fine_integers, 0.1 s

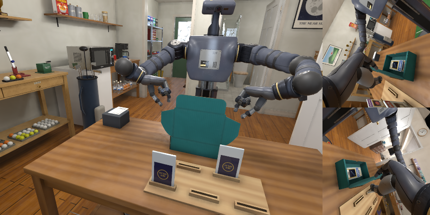R 567 -156 234, 14 50 -85, -66 69 29, 13, tips 15 27 124, 15 66 125, 7 44 74, -10 40 66, -21 39 60. L 579 151 233, 10 -51 -85, 72 63 -29, 12, tips 15 -27 124, 15 -66 125, 7 -44 75, -10 -40 66, -21 -39 60. Base. Camera 1274 31 477, -90 -26 -35, -29 96 3
56729,-15633,23427,-9377,25893,6284,1295,1500,2700,12425,1516,6606,12496,659,4384,7446,-978,4037,6590,-2122,3896,5957,57861,15121,23345,10483,25574,-6509,1247,1490,-2748,12416,1527,-6606,12517,660,-4384,7463,-1018,-4028,6621,-2137,-3899,5995,0,0,0

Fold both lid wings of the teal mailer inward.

56869,-15173,21911,-9373,25906,6287,1288,1470,2685,12382,1502,6641,12499,655,4377,7448,-980,4037,6590,-2070,3904,5914,57900,14564,21869,10483,25579,-6507,1230,1509,-2669,12433,1559,-6660,12571,651,-4303,7422,-1052,-4035,6566,-2109,-3980,5936,8,0,1
